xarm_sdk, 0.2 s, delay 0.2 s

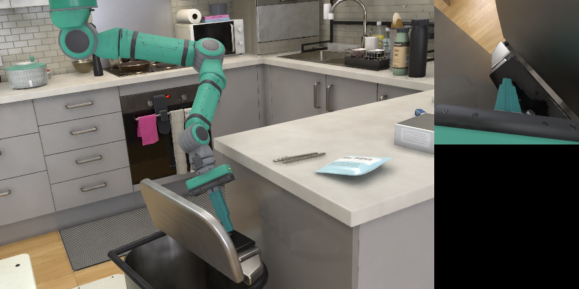R 278 -580 728, 6 -56 -83, -77 51 -39, 0. Camera -214 -1590 1341, 41 86 -31, 89 -45 -8
arm.set_servo_cartesian([277.8, -580.3, 728.4, -154.6, -23.5, -134.2])
arm.set_gripper_position(0)

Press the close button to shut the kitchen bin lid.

arm.set_servo_cartesian([274.0, -580.4, 723.2, -154.5, -23.4, -134.2])
arm.set_gripper_position(1)
